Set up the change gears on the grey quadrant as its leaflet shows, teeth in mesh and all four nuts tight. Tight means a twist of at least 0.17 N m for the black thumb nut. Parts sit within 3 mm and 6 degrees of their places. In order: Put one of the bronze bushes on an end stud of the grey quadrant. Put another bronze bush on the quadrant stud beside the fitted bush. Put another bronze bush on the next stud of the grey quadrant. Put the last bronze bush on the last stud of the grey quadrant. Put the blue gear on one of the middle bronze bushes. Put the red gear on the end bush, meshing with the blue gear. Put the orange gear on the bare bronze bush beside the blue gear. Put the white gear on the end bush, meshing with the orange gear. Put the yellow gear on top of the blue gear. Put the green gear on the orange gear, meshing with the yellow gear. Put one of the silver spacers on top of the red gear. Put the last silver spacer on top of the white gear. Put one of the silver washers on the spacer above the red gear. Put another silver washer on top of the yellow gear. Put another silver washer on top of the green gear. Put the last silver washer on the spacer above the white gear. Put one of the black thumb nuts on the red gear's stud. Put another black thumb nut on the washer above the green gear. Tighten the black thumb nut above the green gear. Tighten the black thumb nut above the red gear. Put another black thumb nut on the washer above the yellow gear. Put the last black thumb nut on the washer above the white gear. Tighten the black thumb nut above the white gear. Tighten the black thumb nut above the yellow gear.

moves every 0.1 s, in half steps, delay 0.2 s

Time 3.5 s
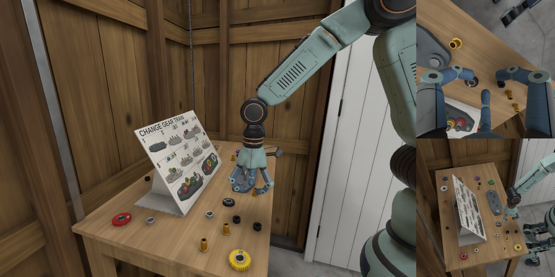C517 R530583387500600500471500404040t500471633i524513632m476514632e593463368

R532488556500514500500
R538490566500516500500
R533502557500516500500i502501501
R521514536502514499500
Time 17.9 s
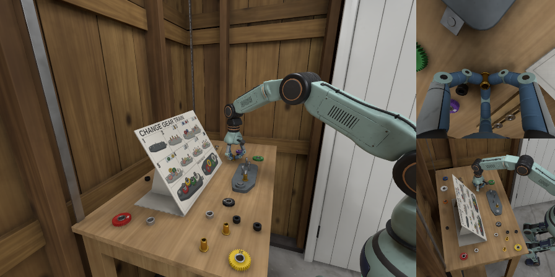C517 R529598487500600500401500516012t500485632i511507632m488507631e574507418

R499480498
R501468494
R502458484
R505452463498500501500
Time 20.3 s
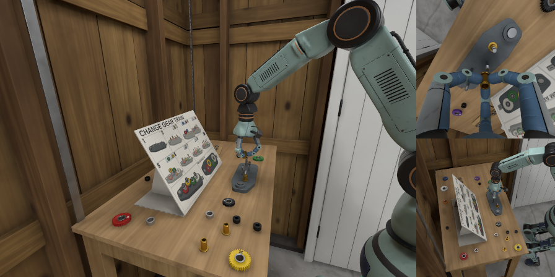C517 R534575439500600500401500516012t500485632i512506633m488506632e588470384

R490526499
R494528499
R498524501
R500518500
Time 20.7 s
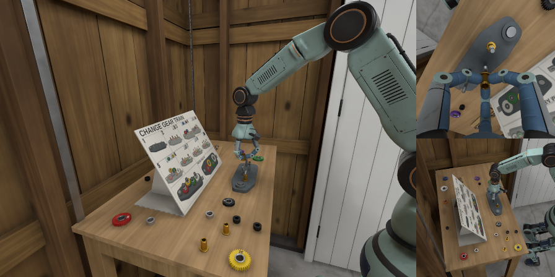C517 R533579438500600500401500516012t500485632i512506633m488506632e585472386

R500514500
R500512500
R500514500
R500516500
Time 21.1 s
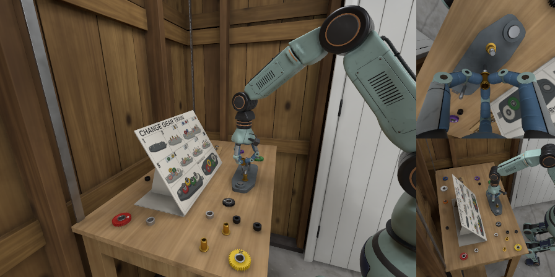C517 R533583438500600500401500516012t500485632i512506633m488506632e584473387

R500520500
R500524500
R500528500
R500528500
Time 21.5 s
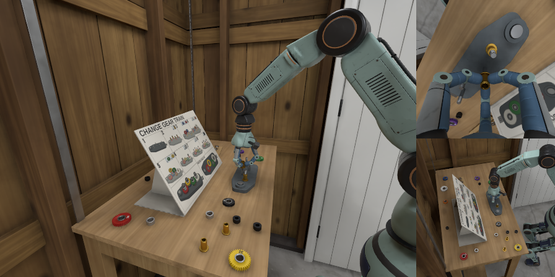C517 R533587439500600500401500516012t500485632i512506633m488506632e583474388

R500524500
R500520500
R500516500
R500512500
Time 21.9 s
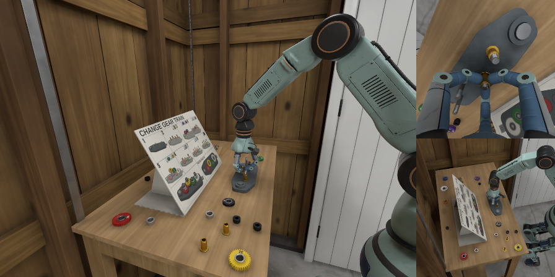C517 R533592439500600500401500516011t500485632i512506633m488506632e581476390

R500506500
hold
hold
Rt500502499i497498498m502499499
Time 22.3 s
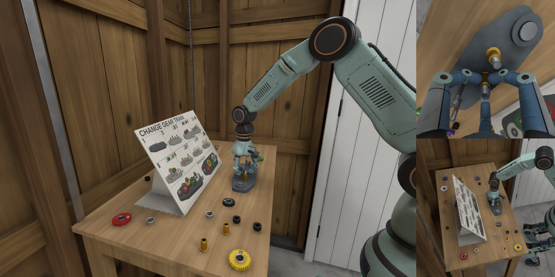C517 R533594439500600500401500516012t500485632i512507633m488507632e580477391

Rt500501500i499500500m501500500
Rt500498500i502501500m498501500
Rt500496500i504502500m496502500
Rt500489502i510505500m491505500
Rt500490500i510506499m491505500
Rt500495500i506504500m494504501
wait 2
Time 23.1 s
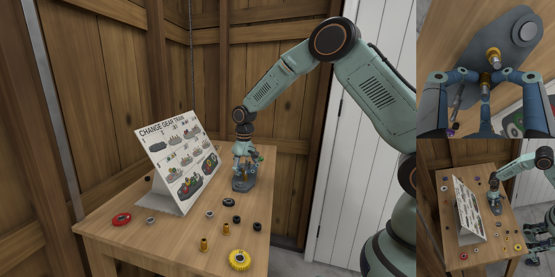C517 R533595439500600500401500516032t500475633i520511632m480511632e580477391

hold
R500498500
R500496500
R500486500
R500468500
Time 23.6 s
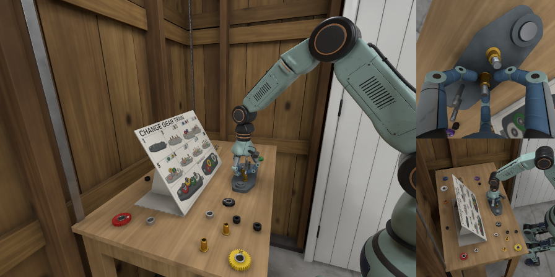C517 R533594438500600500401500516033t500476633i521512633m479512633e581477391

R497450488500498500500
R490438466500492500500
R482442440500486500500
R475464414500484500500
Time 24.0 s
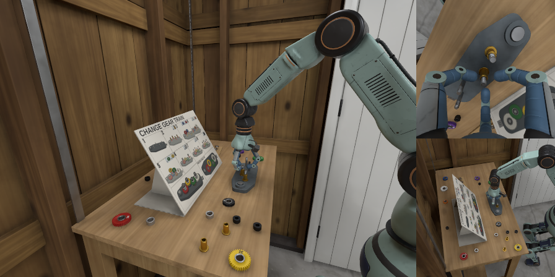C517 R532586437500600500401500515033t500476633i521512633m479512633e583474388

R471486400500486500500
R468496396500486500500
R468500396499486498500
R468502396497486499500
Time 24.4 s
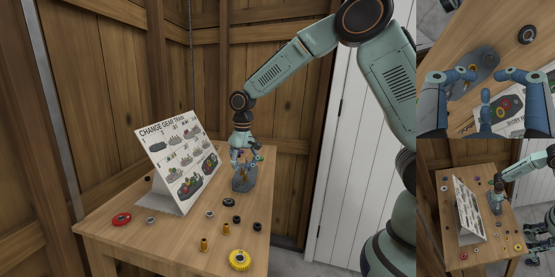C517 R525579415500600501400500503033t500476633i521512633m479512633e587468376

R469502394498486501500
R470502395498486501500
R469502394498484501500
R467504395498484501500
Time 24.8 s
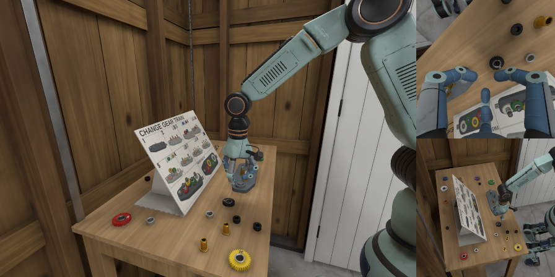C517 R519580392500600501400500492033t500476633i521512633m479512633e586466370

R468508396497486499500
R471512400497486499500
R475518418498486501500
R483526444498486501500
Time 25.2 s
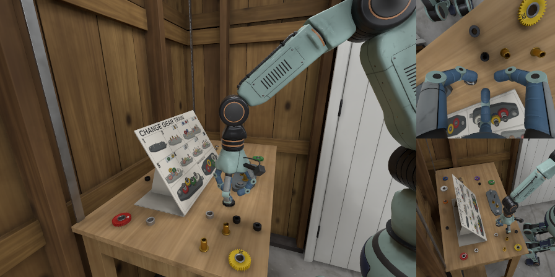C517 R512581370500600501402500481033t500476633i521512633m479512633e582467365

R490522470498488501500
R496512491
hold
hold
